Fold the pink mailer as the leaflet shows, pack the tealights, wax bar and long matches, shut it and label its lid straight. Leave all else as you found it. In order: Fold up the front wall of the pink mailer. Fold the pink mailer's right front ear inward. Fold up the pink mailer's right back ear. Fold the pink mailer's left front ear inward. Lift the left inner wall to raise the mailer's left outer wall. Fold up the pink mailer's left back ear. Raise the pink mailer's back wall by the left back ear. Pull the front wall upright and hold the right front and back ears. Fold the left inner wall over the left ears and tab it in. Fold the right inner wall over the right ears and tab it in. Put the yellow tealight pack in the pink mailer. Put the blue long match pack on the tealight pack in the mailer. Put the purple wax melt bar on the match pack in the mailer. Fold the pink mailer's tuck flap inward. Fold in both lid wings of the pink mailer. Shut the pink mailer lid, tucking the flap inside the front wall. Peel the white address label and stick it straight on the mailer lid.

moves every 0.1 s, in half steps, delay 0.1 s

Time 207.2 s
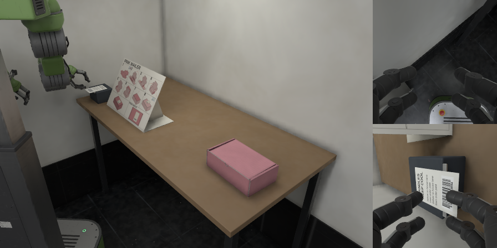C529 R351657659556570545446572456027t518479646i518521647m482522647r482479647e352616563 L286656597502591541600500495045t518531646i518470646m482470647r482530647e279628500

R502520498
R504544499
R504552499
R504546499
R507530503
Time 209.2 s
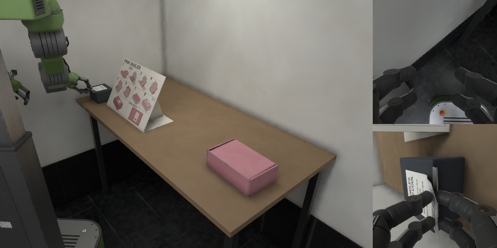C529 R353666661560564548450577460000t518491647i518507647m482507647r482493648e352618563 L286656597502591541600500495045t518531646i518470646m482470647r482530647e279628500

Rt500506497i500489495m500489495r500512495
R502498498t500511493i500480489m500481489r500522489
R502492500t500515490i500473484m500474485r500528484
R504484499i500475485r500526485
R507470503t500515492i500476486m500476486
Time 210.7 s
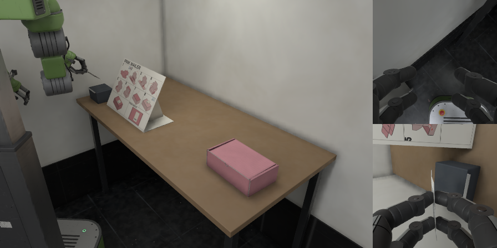C529 R356633648548570553453572449000t518494645i518504646m482505646r482494647e358619551 L286656597502591541600500495045t518531646i518470646m482470647r482530647e279628500

R515488405500472498500
R511492443500482498500
R504498479
hold
R500502500498502500500
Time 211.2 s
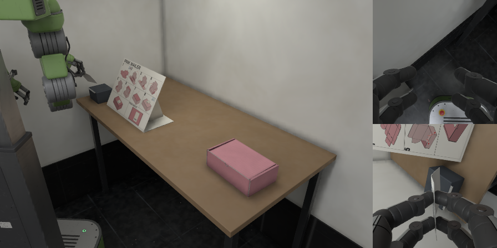C529 R358630630537569562464572441000t518494645i518504646m482505646r482494647e367626533 L286656597502591541600500495045t518531646i518470646m482470647r482530647e279629501

hold
R502498498
hold
hold
hold
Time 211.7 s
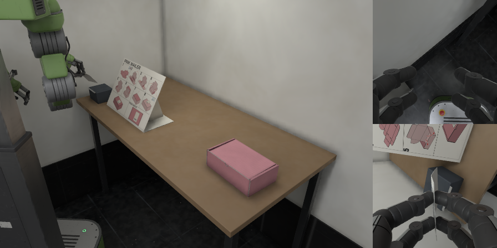C529 R358630630537570561464572440000t518494645i518504646m482505646r482494647e367626533 L286656597502591541600500495045t518531646i518470646m482470647r482530647e279629501

R499498496
hold
hold
hold
R502500498 B498498499
B494493498
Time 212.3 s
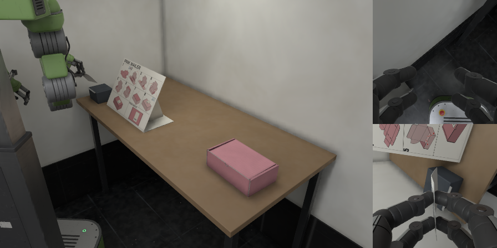C529 R358630630537570561464572440000t518494645i518504646m482505646r482494647e367626533 L286656597502591541600500495045t518531646i518470646m482470647r482530647e279629501

B487486495
B480478492
B473471490
B468465488
B463460486
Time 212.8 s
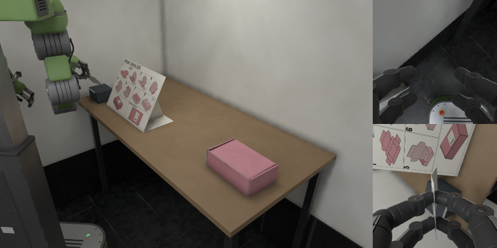C529 R369630620539570560463572441000t518494645i518504646m482505646r482494647e377626523 L297657590503591541600500492045t518531646i518470646m482470647r482530647e287628492

B459456484
B457453483
B455452483
B454451483
B454451482
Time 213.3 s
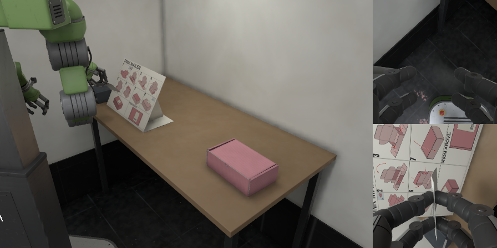C529 R400630593542570558459572444000t518494645i518504646m482505646r482494647e401626496 L326656567506591541599500486045t518531646i518470646m482470647r482530647e310628471

B456453483
B459456484
B463459486
B467464487
B472470489
